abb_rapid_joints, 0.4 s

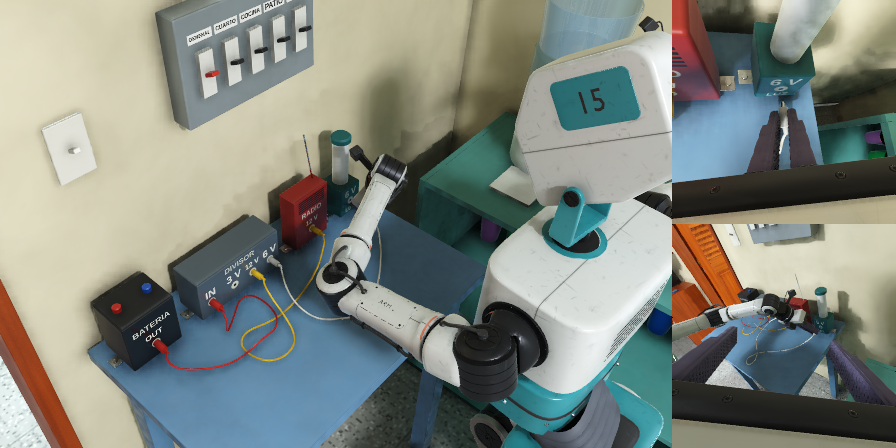R joints -19 71 83 119 -46 89 14, 301 -324 394, 58 71 -39, 60 -70 -39, 128. L joints 74 3 -73 73 -131 74 77, 613 -93 51, 49 -26 -83, 7 -94 34, 11. Torso joints 275. Base. Camera -209 812 1111, 52 -52 -68, -69 -72 1
T_ROB_R: MoveAbsJ [-18.6,71.5,83.5,118.7,-45.9,89.2,13.6], vmax, fine, tool0;
T_ROB_R: g_MoveTo 128.0;
T_ROB_L: MoveAbsJ [74.3,3.0,-73.2,73.4,-130.8,73.6,76.7], vmax, fine, tool0;
T_ROB_L: g_MoveTo 11.4;
Set_torso [275.0];
Set_base [0.0,0.0,0.0];

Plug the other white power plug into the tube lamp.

T_ROB_R: MoveAbsJ [-18.6,71.5,83.5,118.7,-45.9,89.1,13.5], vmax, fine, tool0;
T_ROB_L: MoveAbsJ [74.2,2.7,-73.3,72.5,-131.0,73.0,76.5], vmax, fine, tool0;
T_ROB_L: g_MoveTo 0.5;
Set_base [-0.1,0.0,0.0];
